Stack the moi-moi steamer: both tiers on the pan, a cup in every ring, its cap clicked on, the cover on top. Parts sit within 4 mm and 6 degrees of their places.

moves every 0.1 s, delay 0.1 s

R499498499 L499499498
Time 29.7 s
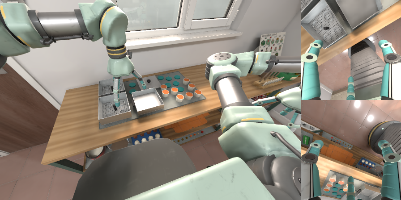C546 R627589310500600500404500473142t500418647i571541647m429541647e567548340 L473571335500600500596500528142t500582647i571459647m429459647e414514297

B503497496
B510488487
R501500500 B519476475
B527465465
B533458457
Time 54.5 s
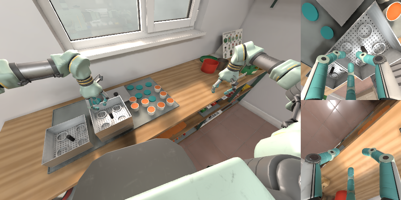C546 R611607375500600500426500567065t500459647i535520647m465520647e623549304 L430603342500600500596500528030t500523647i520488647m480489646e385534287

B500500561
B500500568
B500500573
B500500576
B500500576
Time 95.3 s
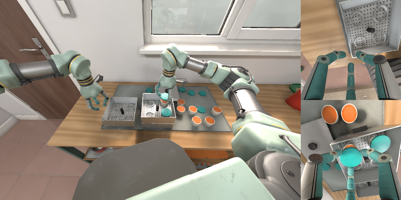C546 R523607362501600500428501431055t500465647i531518646m469518647e586561333 L431604342501600500596500528030t500523647i520488647m480489646e386534287

hold
hold
hold
R500507499
R500516499500500501500
R501520499
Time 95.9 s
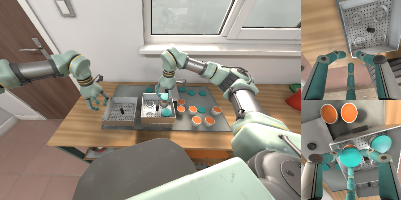C546 R523609362500600500428500431055t500465647i531518646m469518647e586563333 L431604342501600500596500528030t500523647i520488647m480489646e386534287

R501518499
R500513499
R500508499t500503499i495499499m505497499
R500504499t500501500i498499500m502499500
Rt500499500i501500500m499500500
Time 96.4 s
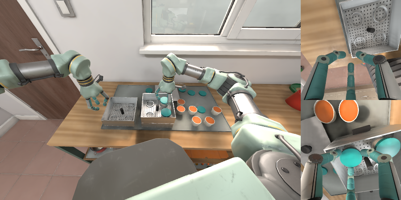C546 R523615362500600500428500431056t500464647i531518647m469518647e587566332 L431604342501600500596500528030t500523647i520488647m480489646e386534287

R500500499t500498500i502501500m498501500
Rt500497500i503502500m497502500
Rt500496500i503502500m497502500
Rt500497500
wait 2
R499493499
R499488499t500504500i496498500m504498500
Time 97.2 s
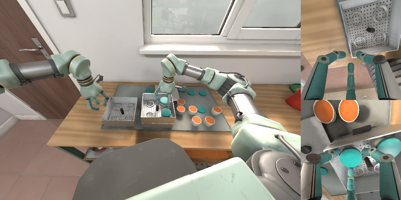C546 R523616362500600500428500431065t500460647i535520647m465520647e587566332 L431604342501600500596500528030t500523647i520488647m480489646e386534287

R499488499t500510500i491495500m505497500
Rt500505500i496497500
Rt500505500i495497500m505497500
R500500499t500503500i497498500m505497500
R500503499t500504499i495497499m505498499
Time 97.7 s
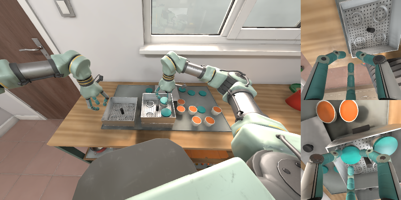C546 R523613362500600500428500431050t500467647i528516647m471517647e587565333 L431604342501600500596500528030t500523647i520488647m480489646e386534287

R500507499t500502500i498499500m503499500
R500509499t500504499i495497498m506497498
R500510499t500500501i500500501m500499500
R500512499
Rt500495500i504504501m495503500
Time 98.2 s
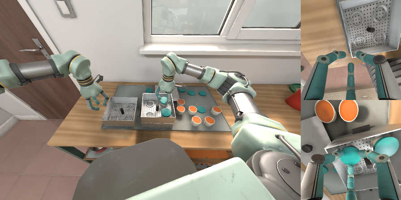C546 R523614363499600500428500431044t500470646i526514646m474515646e587566333 L431604342501600500596499528030t500523647i520488647m480489646e386534288

R501503499t500493501i506504501m494504501
R501496499t500492501i506505501m493504501
R501493499t500491502i507506502
Rt500494500i503503500m499500500
Rt500499500i500499500
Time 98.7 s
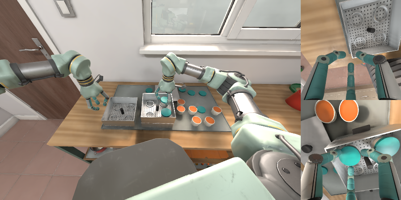C546 R523613362500600500428500431060t500462647i533520647m468519647e587565332 L431604342501600499596500528030t500523647i520488647m480489646e386534287

R500497498t500503500i498498500m501499500
Rt500503500i498498500
hold
hold
hold
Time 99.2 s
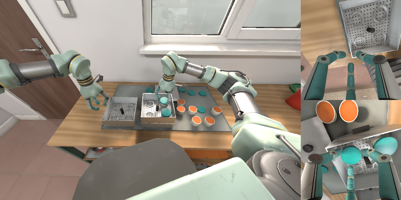C546 R523613362500600500428500431057t500463647i531518647m469518647e587565333 L431604342501600500596500528030t500523647i520488647m480489646e386534287

R500499499t500501500
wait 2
R501483499t500496500i504502500m496502500
R504468499
R514460498500499500500m497502500
R527465496500498500500
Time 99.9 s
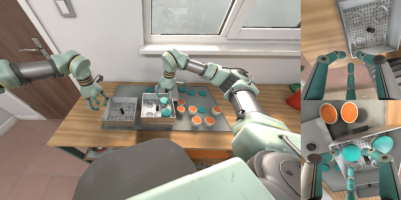C546 R525605362500600500428500431064t500460647i535520647m465519647e588560333 L431604342501600500596500528030t500523647i520488647m480489646e386534287

R543480495500497500500
R554495494500496500500
R562507493500496499500
R564512492500496499500
R565513492500497500500
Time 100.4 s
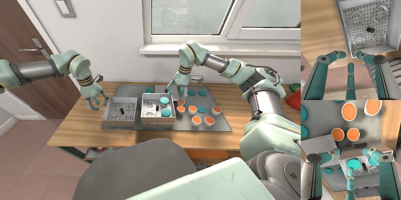C546 R547603360500600500432500427064t500460647i535520647m465520647e605557322 L431604342501600500596500528030t500523647i520488647m480489646e386534287

R564514493500496500500
R565513493500496500500
R565514493500496499500
R565513492500497500500
R564513492500497500500
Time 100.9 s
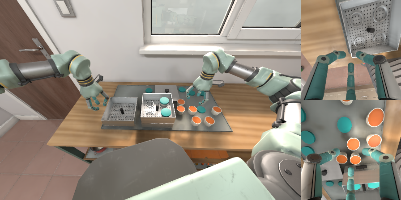C546 R575610357500600500436500423064t500460647i535520647m465520647e623557305 L430604342501600500596500528030t500523647i520488647m480489646e386534287

R564513493500497500500
R564513493500496499500
R564514493500496499500
R561514493501496499500
R548518494
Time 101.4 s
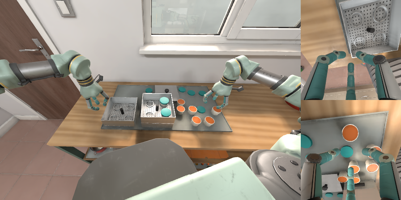C546 R602616354500600500440500420064t500460647i535520647m465520647e632555290 L430604342501600500596500528030t500523647i520488647m480489646e386534287

R532520495
R516516497500499500500
R506509498
hold
R499500499
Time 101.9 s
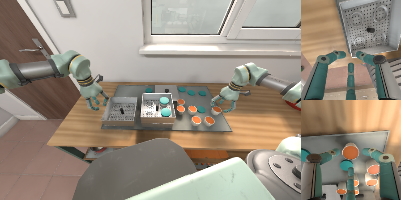C546 R611622354500600500442500419064t500460647i535520647m465520647e633555287 L430604342501600500596500528030t500523647i520488647m480489646e386534287

hold
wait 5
R499507499
R499517500
R499522499
R499520499t500505500i496498500m504498500
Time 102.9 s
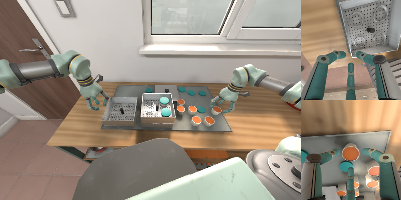C546 R611626354500600500442500419064t500460647i535520647m465520647e633556288 L430604342500600500596500528030t500523647i520488647m480489646e386534288

R499513499t500506500i495497500m505497500
R500506499t500506500
Rt500506500i495497500m505497500
Ri495497500m505497500
Rt500504498i495497498m505497498
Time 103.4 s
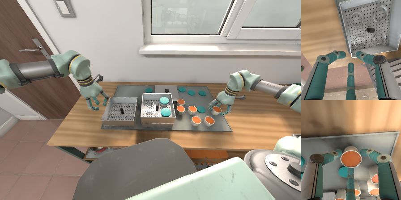C546 R611631354500600500442500419051t500467647i530517647m471517647e633557288 L430604342500600500596500528030t500523647i520488647m480489646e386534287

Rt500509497i489494496m510494496
Rt500514495i483490493m516491493
hold
R498491499500499500500
R495479499500497499500
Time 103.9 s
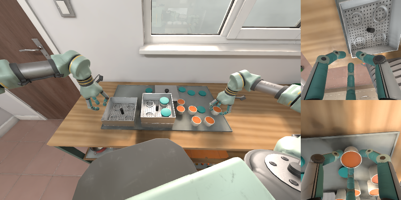C546 R611631354500600500442500419048t500469646i528516646m473516646e633557288 L430604342500600500596500528030t500523647i520488647m480489646e386534287

R485470500501493499500
R470467501501488500500
R456469502500483500500
R446473503500480500500
R441476503500479500500
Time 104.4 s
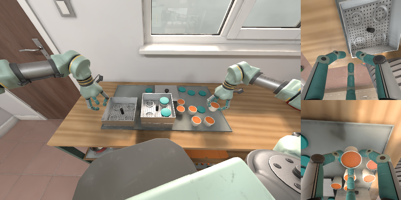C546 R598619355500600500457500409048t500469646i528516646m473516646e631556292 L430604342500600500596500528030t500523647i520488647m480489646e386534288

R439477503500478500500
R439477503500478500500
R439477503500478500500
R440477503500478500500
R439477503500478500500
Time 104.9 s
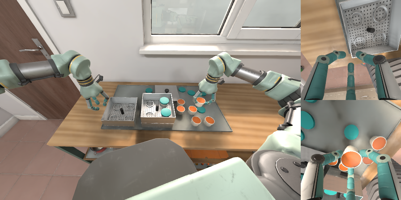C546 R572610357500600501489501401048t500469646i528516646m473516646e621557307 L430604342500600500596500528030t500523647i520488647m480489646e386534287

R439477503500478500500
R439477503500479500500e461488539
R439479503500479500500e459487537
R439483503500479500500e455489536
R438488503500478501500
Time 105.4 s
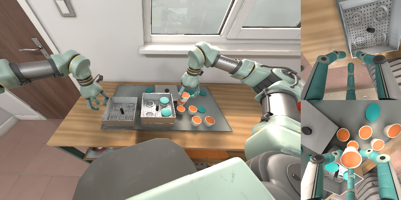C546 R546601359500600501521500402048t500469646i528516646m473516646e606553323 L431603342500600500596500528030t500523647i520488647m480489646e386534287

R437492503500478501500
R436495503500478501500
R435496503500478500500
R436497503500479500500
R436497503501479500500
